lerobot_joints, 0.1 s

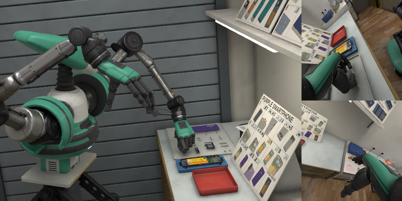R joints 20 118 20 94 -65 83 -167, 415 -413 1301, 0 0 -100, 100 0 0, 96, tips 15 -12 123, 21 106 124, 4 106 125, -13 107 122, -28 104 102. L joints -23 133 -21 112 21 31 56, 380 349 860, 0 -1 -100, -48 88 0, 7, tips 17 -31 106, 18 -62 108, 6 -44 68, -10 -40 60, -21 -40 55. Torso joints 256. Base. Camera 797 -1554 1650, -26 93 -27, 96 25 -9
{"right_j1.pos": 20.0, "right_j2.pos": 117.6, "right_j3.pos": 20.4, "right_j4.pos": 94.0, "right_j5.pos": -65.0, "right_j6.pos": 83.4, "right_j7.pos": -167.0, "right_grip.pos": 100, "right_thumb_x.pos": 14.9, "right_thumb_y.pos": -12.0, "right_thumb_z.pos": 123.1, "right_index_x.pos": 21.1, "right_index_y.pos": 105.6, "right_index_z.pos": 124.2, "right_middle_x.pos": 3.9, "right_middle_y.pos": 106.3, "right_middle_z.pos": 125.3, "right_ring_x.pos": -12.5, "right_ring_y.pos": 106.7, "right_ring_z.pos": 121.6, "right_little_x.pos": -28.1, "right_little_y.pos": 104.4, "right_little_z.pos": 102.2, "left_j1.pos": -22.9, "left_j2.pos": 132.8, "left_j3.pos": -21.1, "left_j4.pos": 112.1, "left_j5.pos": 21.4, "left_j6.pos": 31.0, "left_j7.pos": 56.1, "left_grip.pos": 8, "left_thumb_x.pos": 17.5, "left_thumb_y.pos": -30.9, "left_thumb_z.pos": 106.1, "left_index_x.pos": 18.0, "left_index_y.pos": -62.4, "left_index_z.pos": 107.8, "left_middle_x.pos": 5.9, "left_middle_y.pos": -43.9, "left_middle_z.pos": 68.0, "left_ring_x.pos": -9.7, "left_ring_y.pos": -39.7, "left_ring_z.pos": 60.4, "left_little_x.pos": -21.1, "left_little_y.pos": -39.5, "left_little_z.pos": 54.6, "t1.pos": 255.7, "forward.pos": 0.0, "left.pos": 0.0, "turn_left.pos": 0.0}

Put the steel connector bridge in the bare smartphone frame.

{"right_j1.pos": 20.0, "right_j2.pos": 117.6, "right_j3.pos": 20.5, "right_j4.pos": 94.0, "right_j5.pos": -65.0, "right_j6.pos": 83.4, "right_j7.pos": -167.0, "right_grip.pos": 100, "right_thumb_x.pos": 14.9, "right_thumb_y.pos": -12.0, "right_thumb_z.pos": 123.1, "right_index_x.pos": 21.1, "right_index_y.pos": 105.6, "right_index_z.pos": 124.3, "right_middle_x.pos": 3.9, "right_middle_y.pos": 106.3, "right_middle_z.pos": 125.3, "right_ring_x.pos": -12.6, "right_ring_y.pos": 106.7, "right_ring_z.pos": 121.6, "right_little_x.pos": -28.1, "right_little_y.pos": 104.3, "right_little_z.pos": 102.2, "left_j1.pos": -21.2, "left_j2.pos": 134.1, "left_j3.pos": -22.0, "left_j4.pos": 112.6, "left_j5.pos": 21.6, "left_j6.pos": 31.9, "left_j7.pos": 56.9, "left_grip.pos": 3, "left_thumb_x.pos": 17.4, "left_thumb_y.pos": -32.3, "left_thumb_z.pos": 104.5, "left_index_x.pos": 18.9, "left_index_y.pos": -58.3, "left_index_z.pos": 106.4, "left_middle_x.pos": 6.4, "left_middle_y.pos": -43.9, "left_middle_z.pos": 65.5, "left_ring_x.pos": -9.8, "left_ring_y.pos": -39.9, "left_ring_z.pos": 58.7, "left_little_x.pos": -21.0, "left_little_y.pos": -40.0, "left_little_z.pos": 52.9, "t1.pos": 255.8, "forward.pos": 0.0, "left.pos": 0.0, "turn_left.pos": 0.0}
